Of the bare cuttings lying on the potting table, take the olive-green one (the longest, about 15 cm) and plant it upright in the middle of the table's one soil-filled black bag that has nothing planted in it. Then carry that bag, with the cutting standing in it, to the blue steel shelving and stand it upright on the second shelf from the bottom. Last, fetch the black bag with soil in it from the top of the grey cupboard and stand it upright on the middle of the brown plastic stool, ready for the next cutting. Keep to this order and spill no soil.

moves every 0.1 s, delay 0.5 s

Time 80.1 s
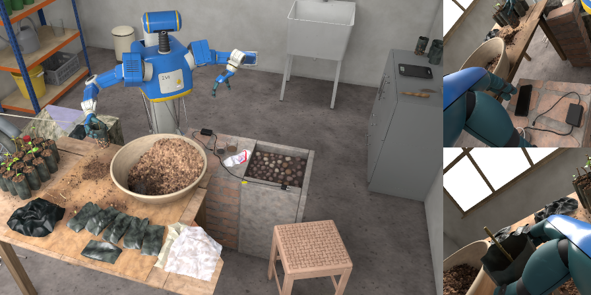C540 R338821670582526448446500416061t514511625i521590627m504584626e299822796 L500805746500600500579500562096t515512623i521394624m504394625e547792826

hold
R501499501
hold
hold
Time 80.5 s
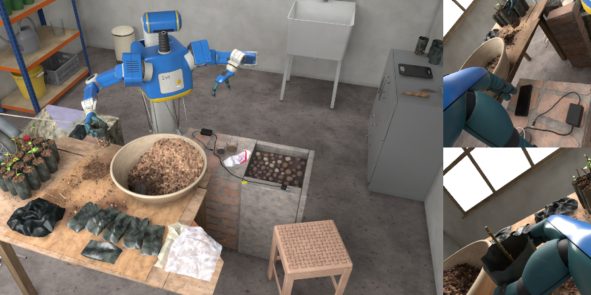C540 R339821671582526449447500415061t514511625i521590627m504584626e299822798 L500805746500600500579500562096t515512623i521394624m504394625e547792826

hold
hold
hold
hold
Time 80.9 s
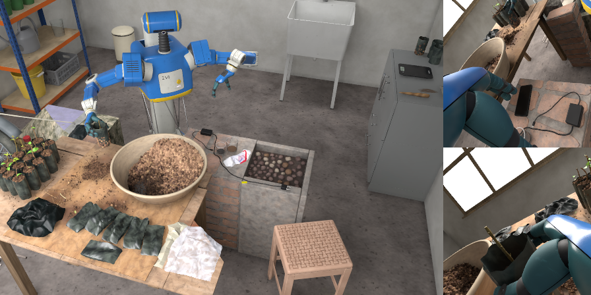C540 R339821671582526449447500415061t514511625i521590627m504584626e299822798 L500805746500600500579500562096t515512623i521394624m504394625e547792826

B494501497
B484504491
B473507484
B463510479
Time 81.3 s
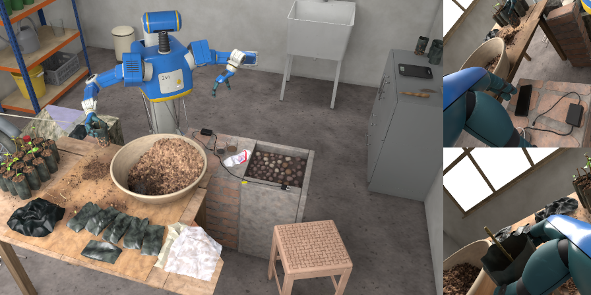C540 R339821671582526449447500415061t514511625i521590627m504584626e299822798 L500805746500600500579500562096t515512623i521394624m504394625e547792826

B454512474
B446514469
B441516466
B436517463
